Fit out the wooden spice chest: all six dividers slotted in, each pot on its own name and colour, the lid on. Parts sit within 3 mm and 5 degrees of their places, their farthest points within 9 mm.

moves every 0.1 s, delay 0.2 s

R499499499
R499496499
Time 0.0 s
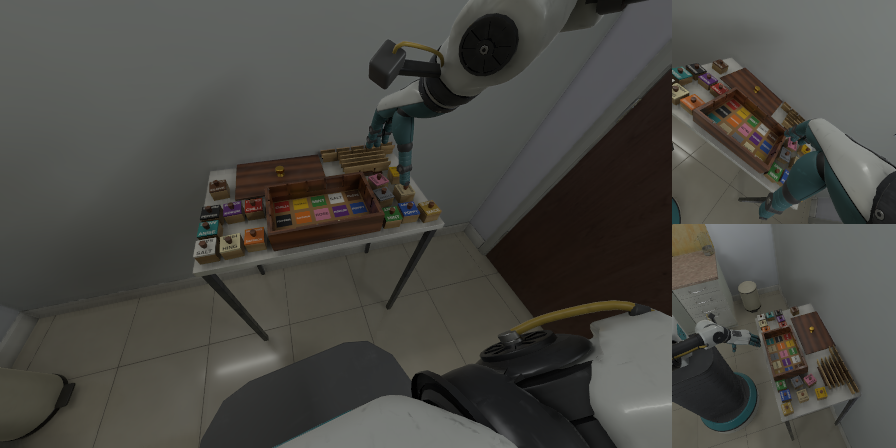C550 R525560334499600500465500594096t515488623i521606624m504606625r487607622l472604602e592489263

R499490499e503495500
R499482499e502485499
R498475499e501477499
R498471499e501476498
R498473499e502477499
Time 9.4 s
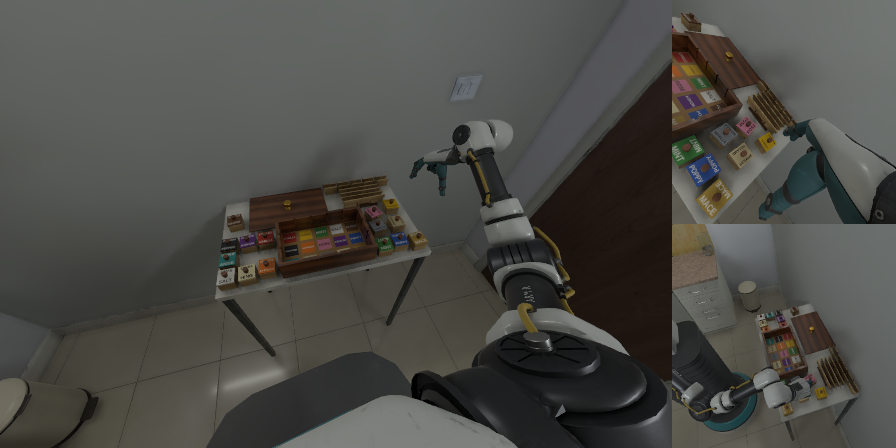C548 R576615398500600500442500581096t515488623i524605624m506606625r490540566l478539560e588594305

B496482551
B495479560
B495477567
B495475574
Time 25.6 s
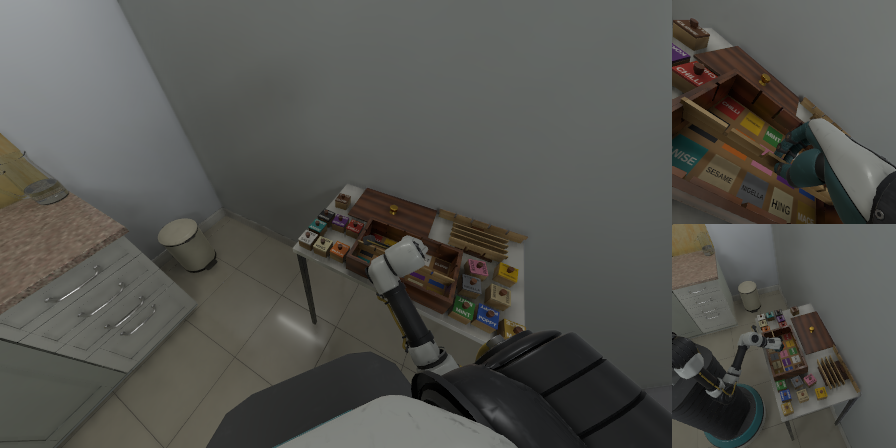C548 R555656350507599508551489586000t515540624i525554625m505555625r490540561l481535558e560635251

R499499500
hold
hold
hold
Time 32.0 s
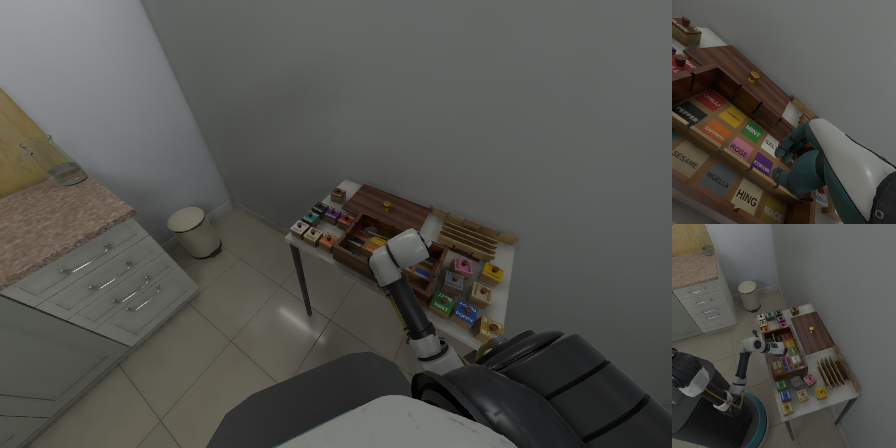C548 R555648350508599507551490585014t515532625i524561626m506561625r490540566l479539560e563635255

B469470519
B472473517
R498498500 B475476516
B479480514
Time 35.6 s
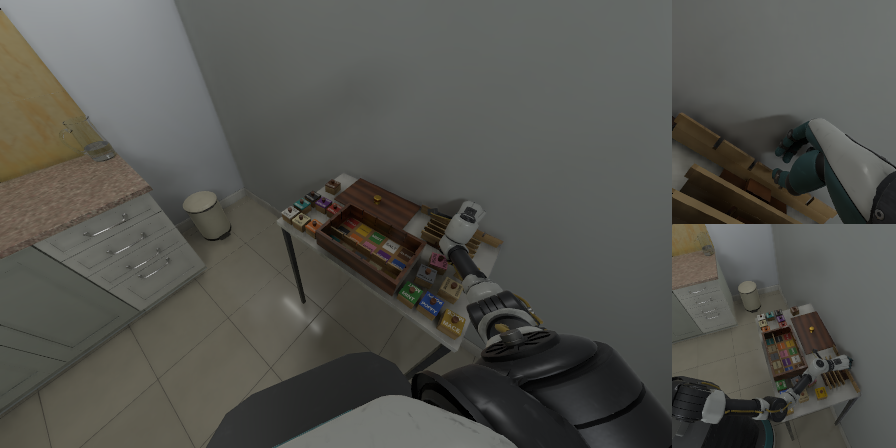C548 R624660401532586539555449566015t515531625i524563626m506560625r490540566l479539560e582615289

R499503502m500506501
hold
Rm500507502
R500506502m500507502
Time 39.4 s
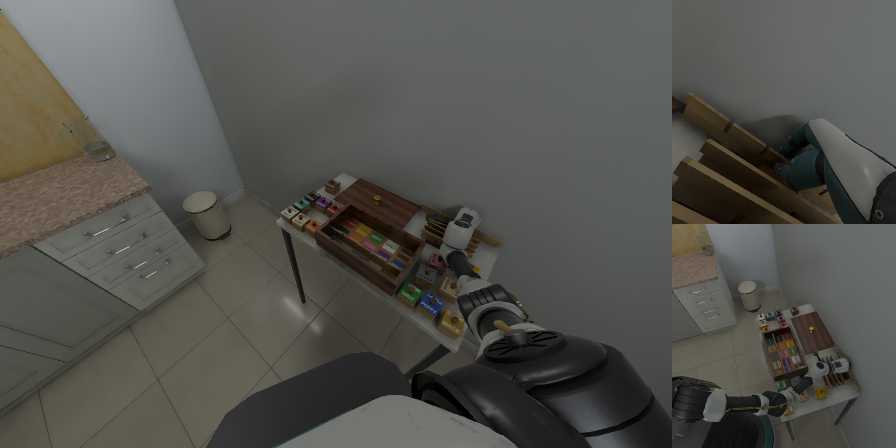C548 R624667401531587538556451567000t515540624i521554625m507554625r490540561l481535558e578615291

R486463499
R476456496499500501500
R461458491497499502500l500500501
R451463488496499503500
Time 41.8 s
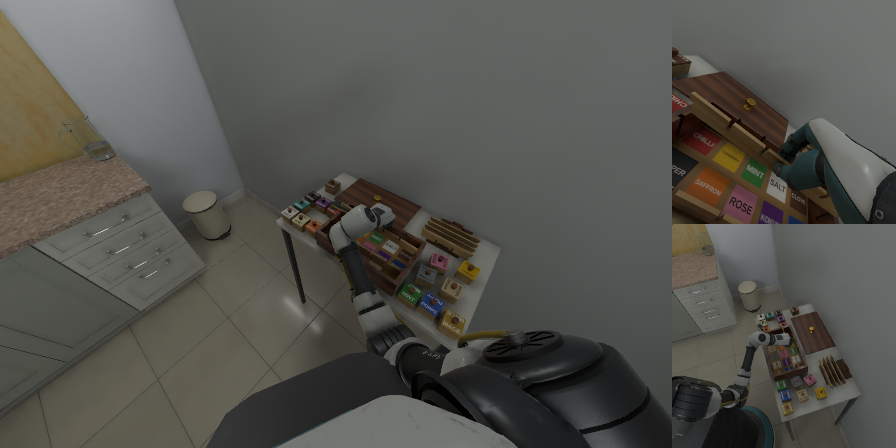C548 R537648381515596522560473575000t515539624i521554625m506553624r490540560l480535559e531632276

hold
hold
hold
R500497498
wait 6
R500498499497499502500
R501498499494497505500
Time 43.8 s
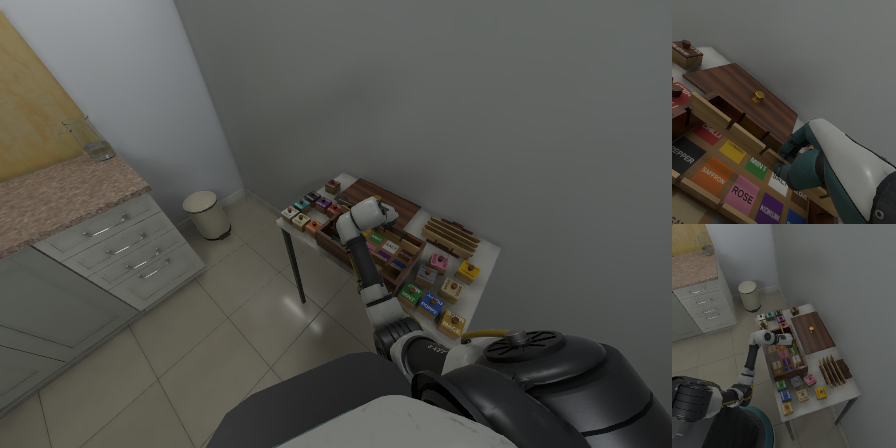C548 R537649380506599512558487581000t515539624i521554625m506553624r490540560l480535559e535631280

R501501502
R500501501499498499500
R500502500
R499503499500500499500
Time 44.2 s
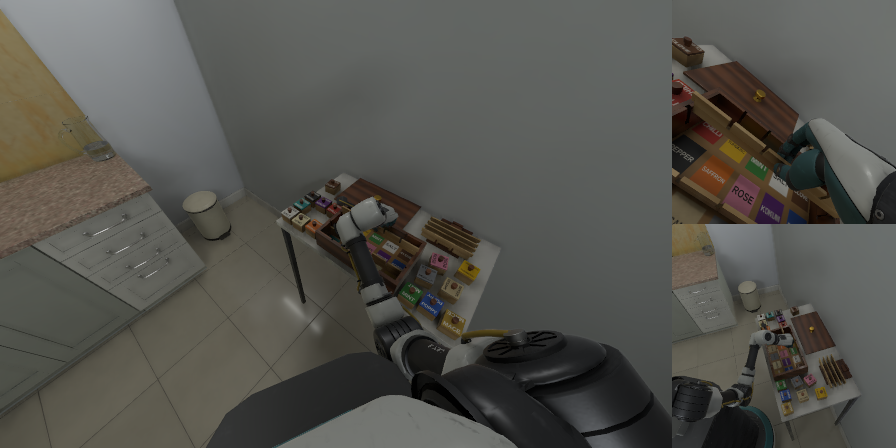C548 R538650381506599511557488581000t516539624i521554625m506552624r490540560l480535559e535631280

R497505498500501499500
R496505496
R497506496
R499506498
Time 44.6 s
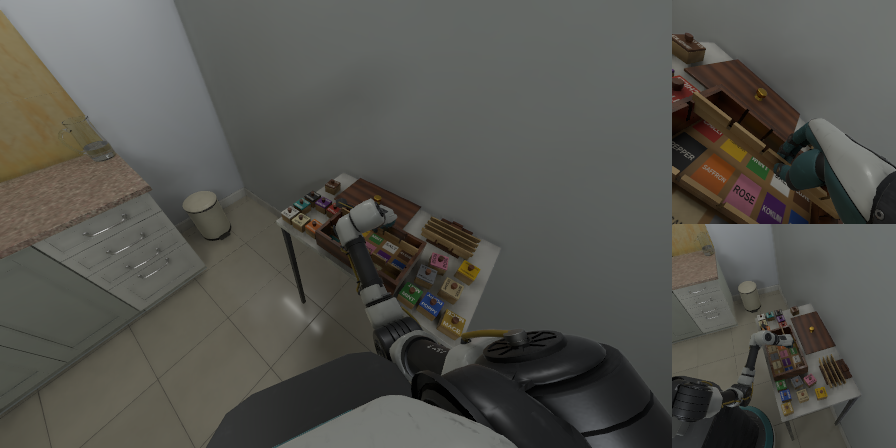C548 R537653380507599510557487581000t516539624i521553625m506552624r490540560l480535559e534631280

R500504499
R501502501500501500500
R501500501500502500500
R501500502500502500500
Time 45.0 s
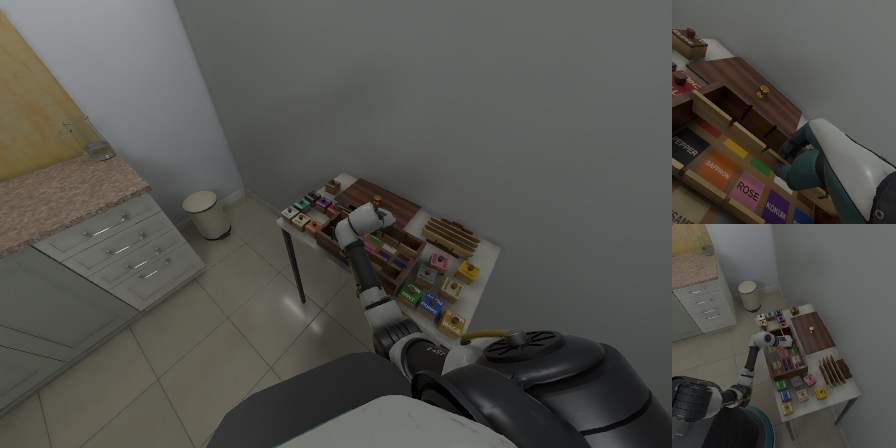C548 R537655380507599510557487581000t516539624i521553625m506552624r490540560l480535559e534631279

R501500501
R500501500
R499502500
R497503499501499500500
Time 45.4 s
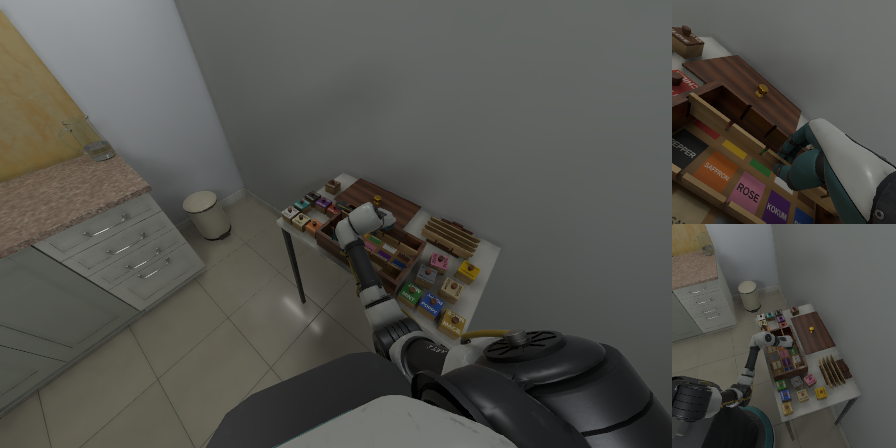C548 R538656381507599510558488580000t515538624i521553625m506552624r490540560l480535559e535631280

hold
R497500500501500501500
hold
R499499500501499501500
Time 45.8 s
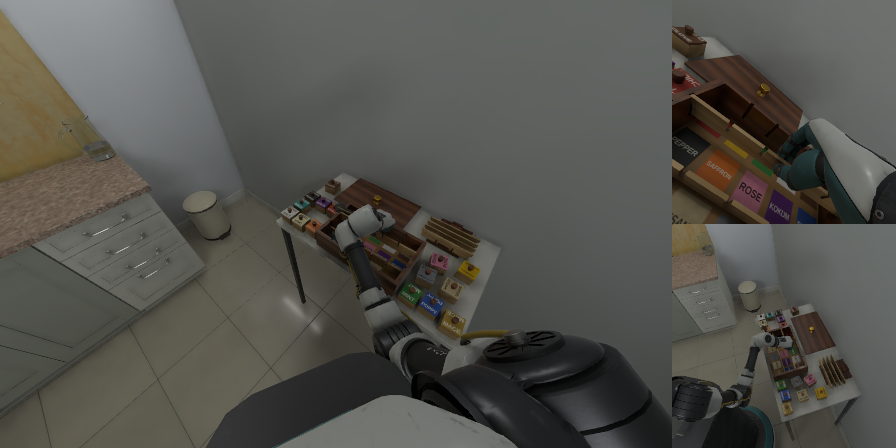C548 R537657381507599511558487581000t515538624i521553625m506552624r490540560l480535559e534631279

hold
R500498498
R500498498500501500500
hold
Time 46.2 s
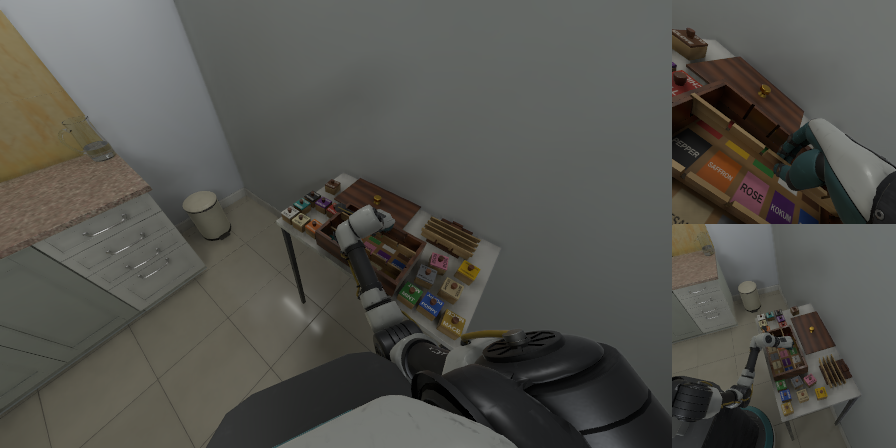C548 R537657381506599512557487581000t515538624i521553625m506552624r490540560l480535559e535631279

hold
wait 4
R500499499499500500500
R500501499496500501500
R500502500496500502500
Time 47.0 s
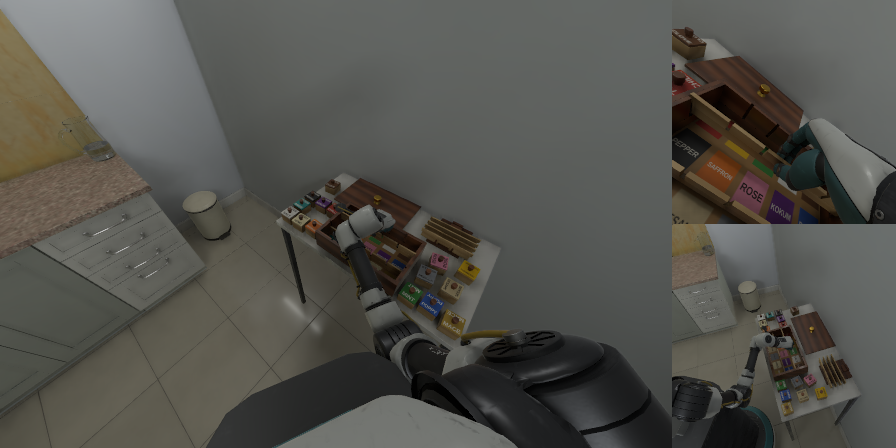C548 R537657381506599511558488581000t515538624i521553625m506552624r490540560l480535559e535631279

R498503501
R498503501501500502500
R498503500502500502500
R499503499502500503500
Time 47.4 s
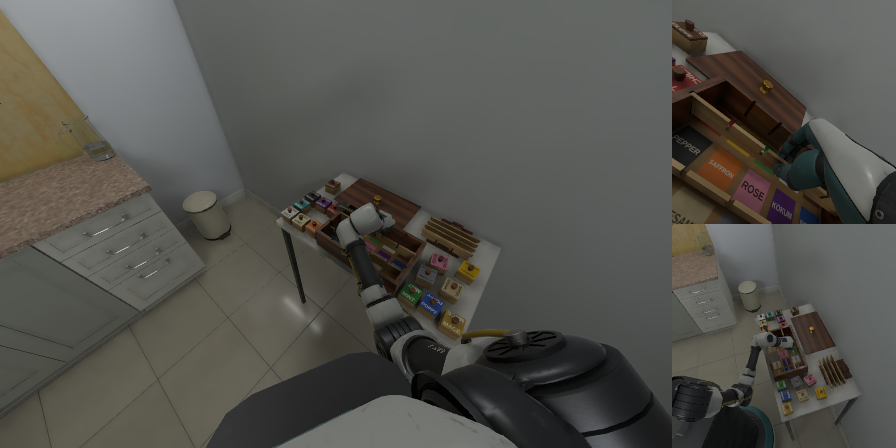C548 R537659381504600507558492581000t515538624i521553625m506552624r490540560l480535559e535631280

R499503499502500503500
R500502498502500502500
R501500497
R501500497
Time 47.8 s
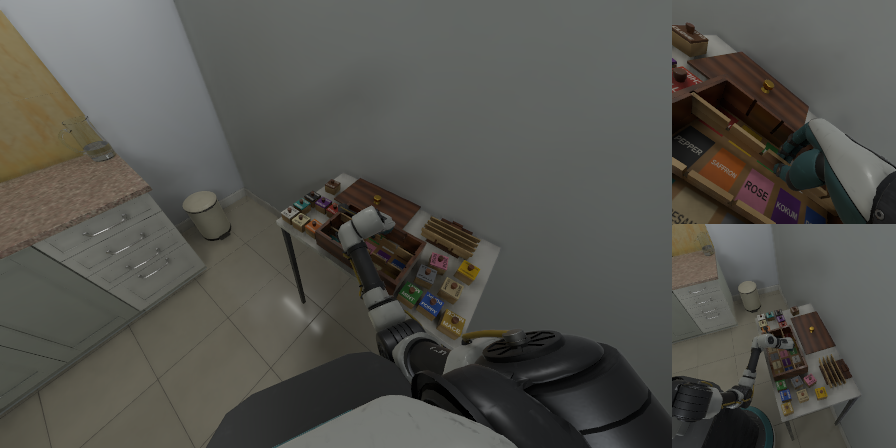C548 R536661381500599510558492581000t515538624i521553625m506552624r490540560l480535559e536632279

R501500498499500499500
R500501499498500498500
R500501499
R499502499499500498500
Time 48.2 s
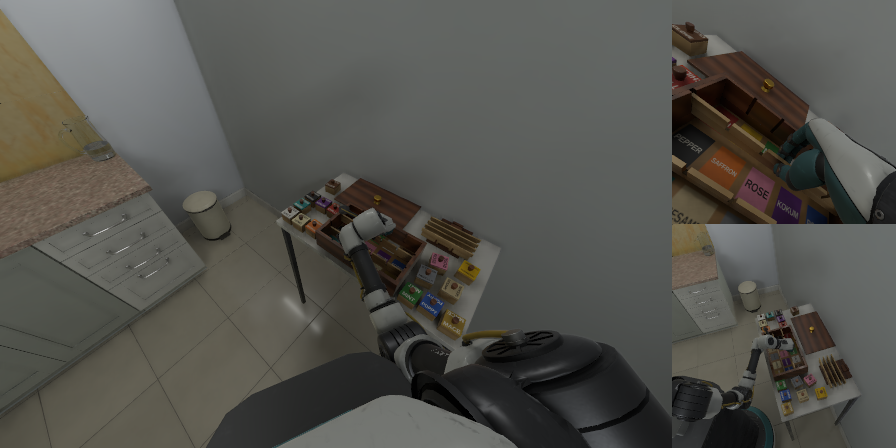C548 R537661381501600509558492581000t516538624i521553625m506552624r490540560l480535559e537632278

R499503499
R499505500
R499505499
R499505499
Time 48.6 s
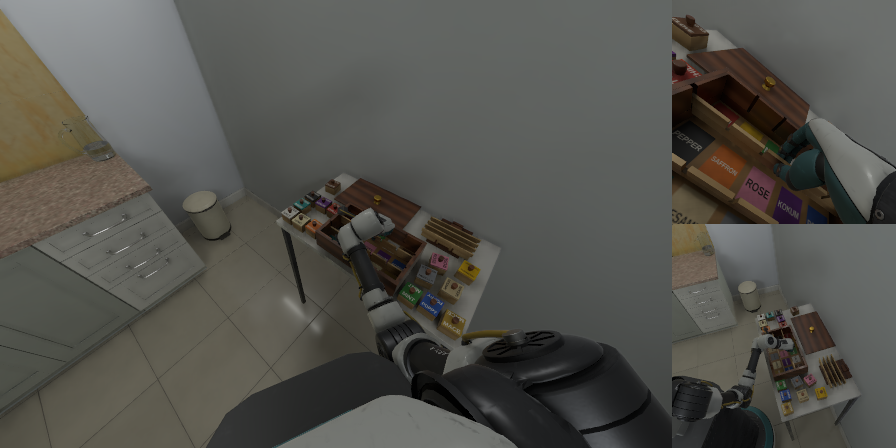C548 R537663381503600508558492581000t516538624i521553625m506552624r490540560l480535559e536631279

R499505499
R499505499
R499505499
R499503499
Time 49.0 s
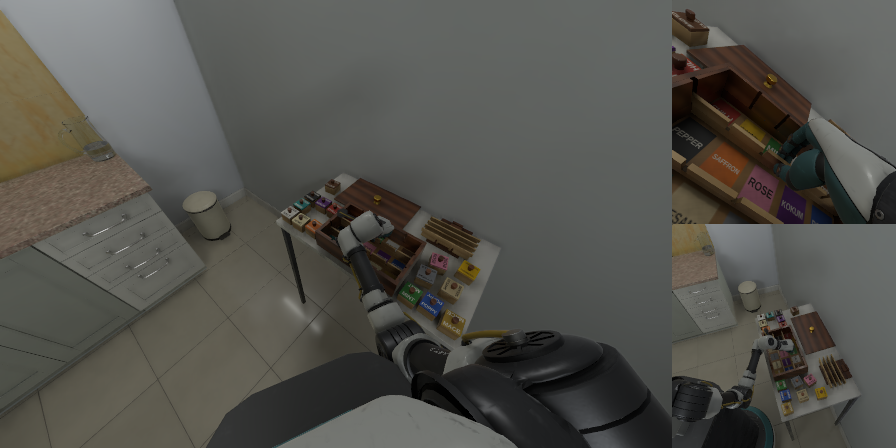C548 R537666381503600508558492581000t516538624i521553625m506552624r490540560l480535559e536632278

hold
hold
R500500499t503527488i499486494m499488493
R500498499t501511497i500494498m499495498
R499498499t500499500i500501500m500501500l500501500
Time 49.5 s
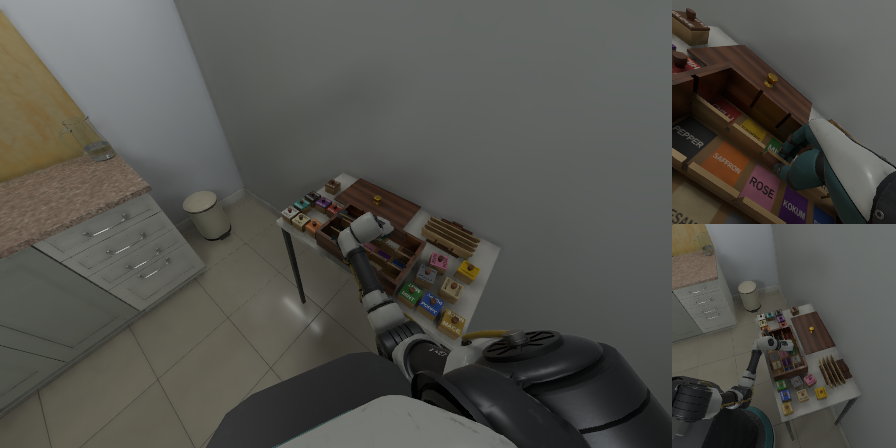C548 R537666381503600509558491581000t515538624i521553625m506552624r490540560l480535559e536632279

Rt499498500i500503500m498503500l500501500
Rt500496499i499505500m500505500l501500500
Rl501499500
Rm500503500r500500501
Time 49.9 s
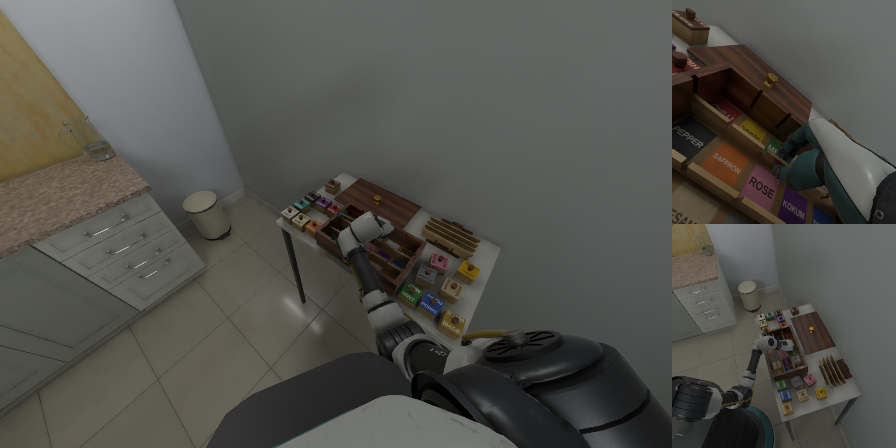C548 R537666381503600508558492581004t516536625i521555625m507554624r490540560l479536559e536632278

R500497499t500499500i501502500m500503500r500500502l500501500
R500494499i501502500m500503501r500501503l500502502
R500488499i502502500r500501503l500503501
R500477499t499500500r500500502l500502501
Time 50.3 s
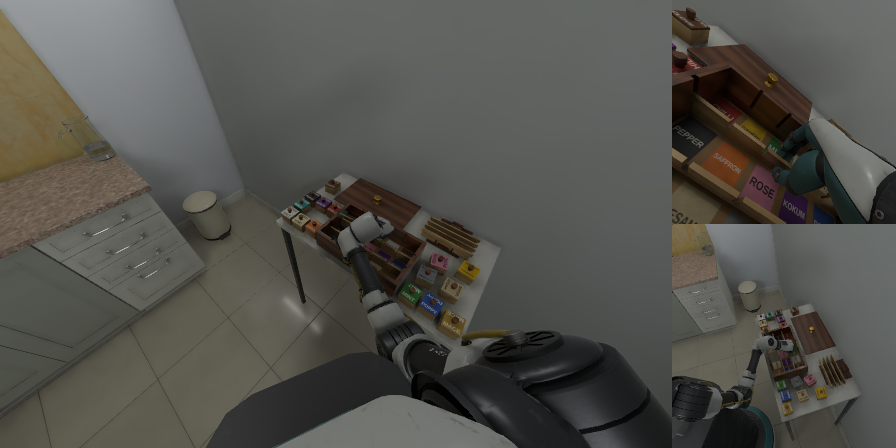C548 R537666381503600508558492581011t516533624i521559625m507559624r490540562l479535559e536632278

R506466500i502501500r500500502
R521460503r500500502l500501500
R538462505499501500500r500500502l500501500
R552471507498502501500
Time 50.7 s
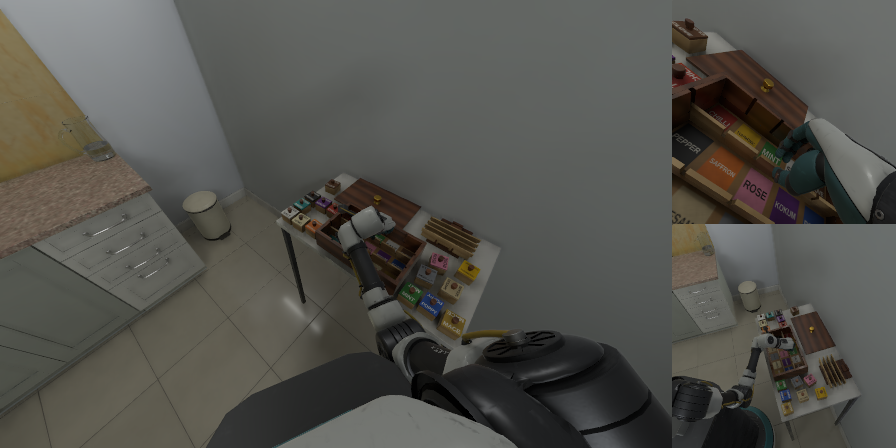C548 R538657381503600508558492581013t515533624i523561625m507560625r490541564l479538560e539631281

R559481508498502501500
R561490509498502501500
R562494509498502500500
R561497509498502500500
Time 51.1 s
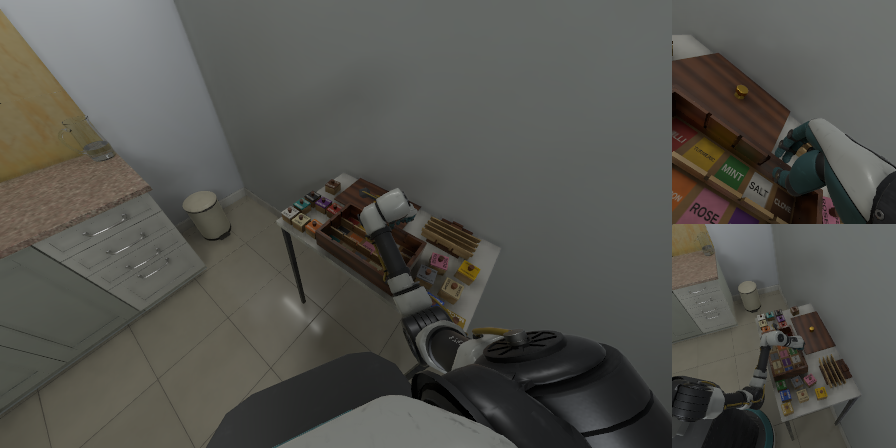C548 R558648384502600506560494580013t515533624i524561625m507560625r490541566l479538560e559626286

R561498509498502500500
R561500508498502501500
R562502508499502500500
R561506508499502500500
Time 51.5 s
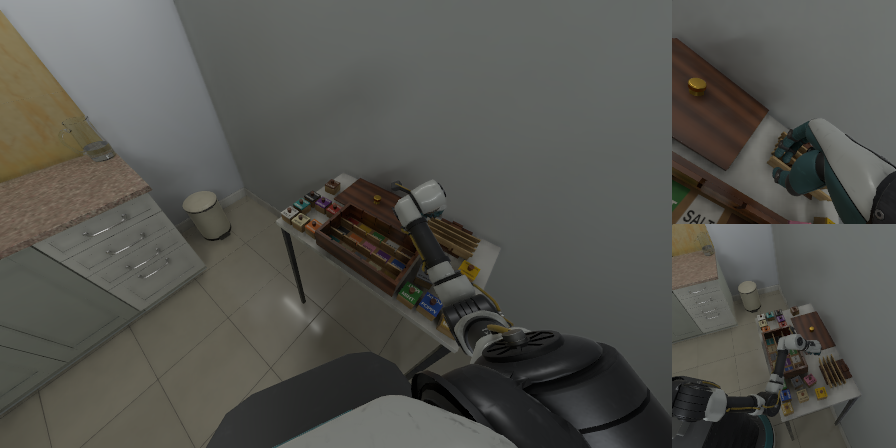C548 R582647388501600503562497579013t515533624i524561625m507560625r490541566l479538560e577617289

R559512508499502500500
R553518508499502501500
R543523506499502500500l500501499
R526523503
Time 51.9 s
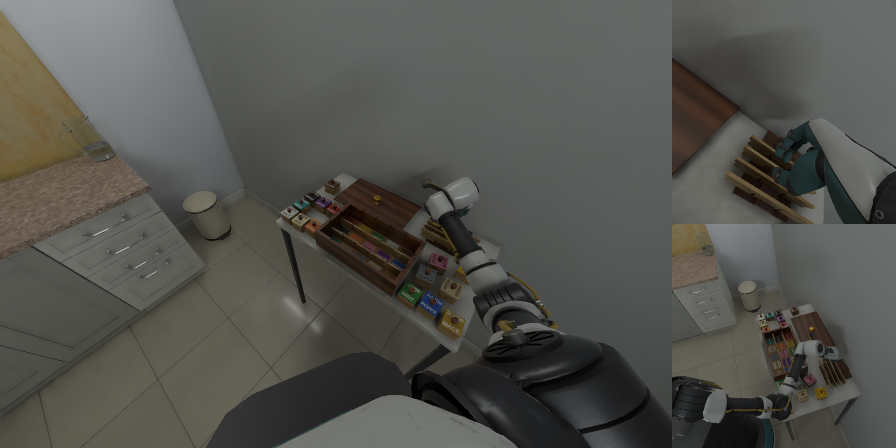C548 R606651392500600501564499577013t515533624i524561625m507560625r490541566l479538560e586609292

R512519501
R502512499
R499506499
hold
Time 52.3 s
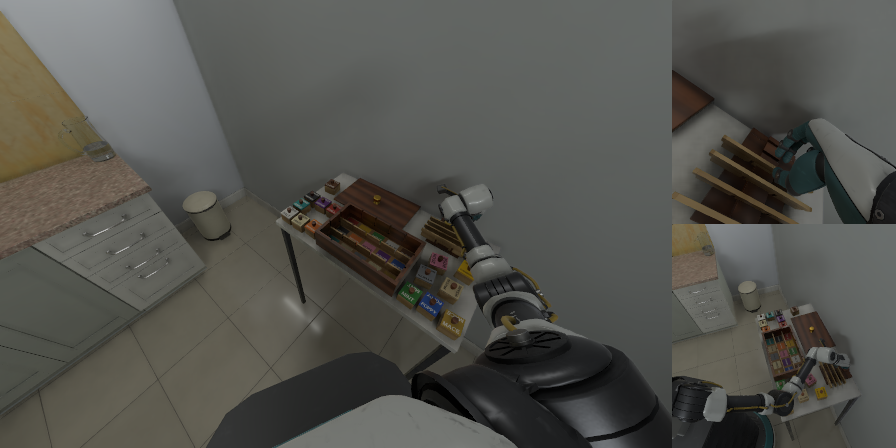C548 R616660393500600500565500576013t515533624i524561625m507560625r490541566l479539559e583609294

R499499499
hold
hold
R499502499
R498506498500499500500
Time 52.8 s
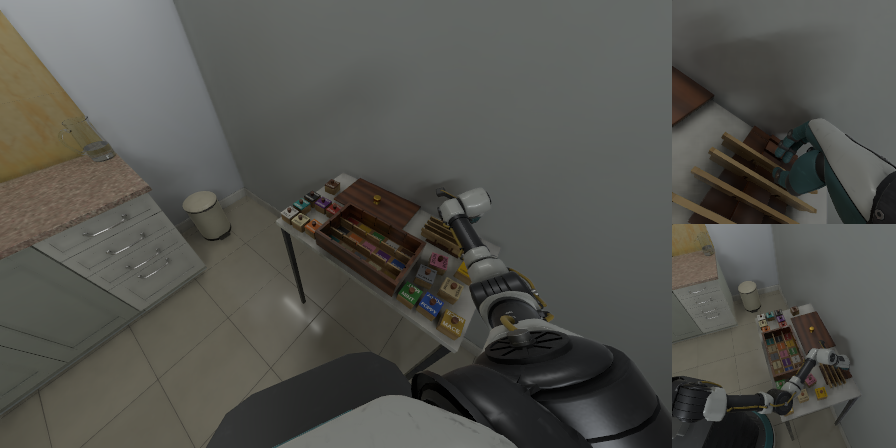C548 R616661393500600500565500576013t515533624i524561625m507560625r490541566l479539559e583609295

R498509498
R498508499
hold
R499500499
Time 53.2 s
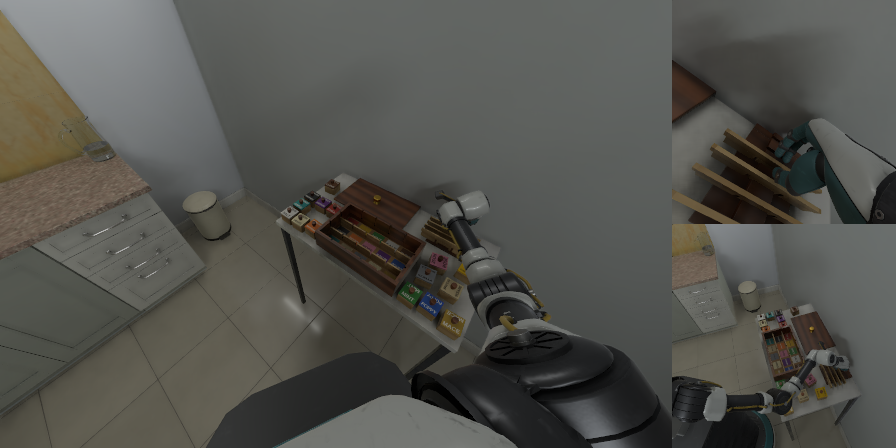C548 R616665393500600500564500577013t515533624i524561625m507560625r490541566l479539559e581610295

hold
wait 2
Rt500504500i500497500m499496500
R499499499
Ri500497500m500495500
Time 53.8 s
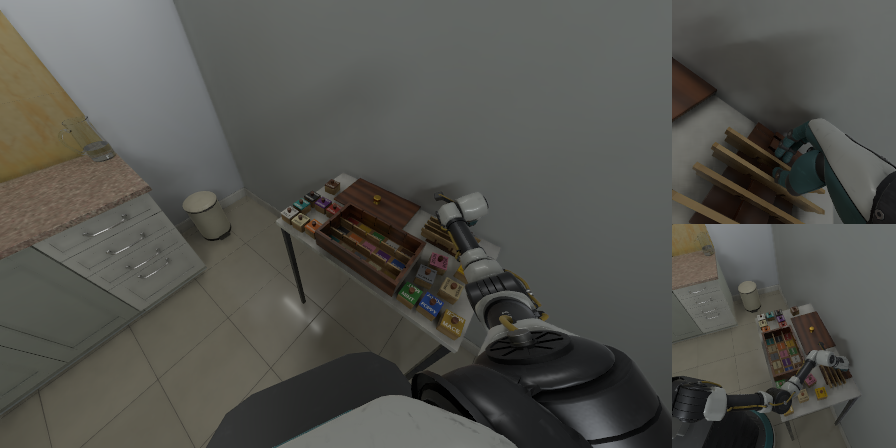C548 R616665393500600500564500577012t515533624i524560625m507560625r490541566l479539559e581610295

Rt500503500i500496500m500496500
Rt500503500m500496500
Rt500499500i500496500m499500500
Ri500496500m500501500
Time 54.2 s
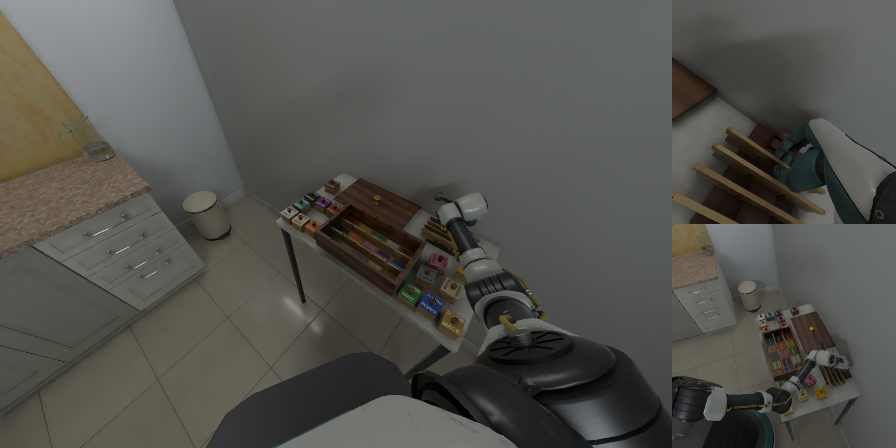C548 R616666393500600500564500577004t515537624i524556625m506555625r490541566l479539559e581610295

Rt501506498i499498499m500497498
Rt502520493i498494497m500490496r500500498l500500498
Rt504532486i497488494m499485492r500500497l501500497
Rt504533483i497485493m499484491
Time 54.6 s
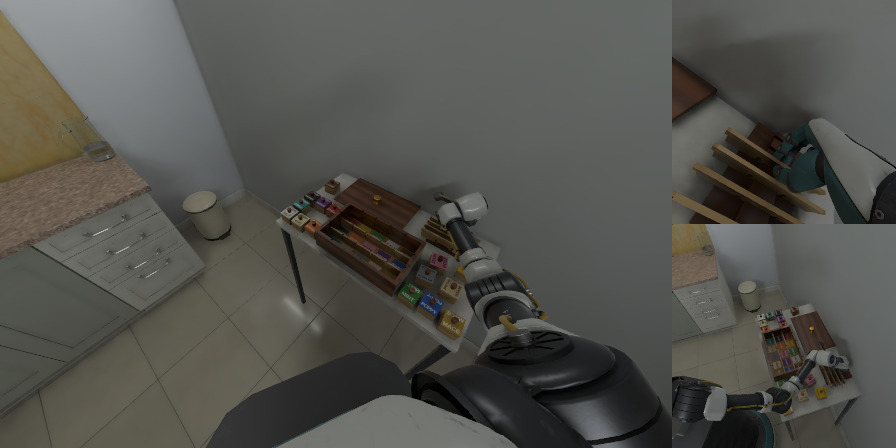C548 R616666393500600500564500577001t515538624i523554625m506554625r490541566l478539559e581610295

R499498498m498484491l503497500
Rt504531484i496485493l502497501
hold
Rl501498501
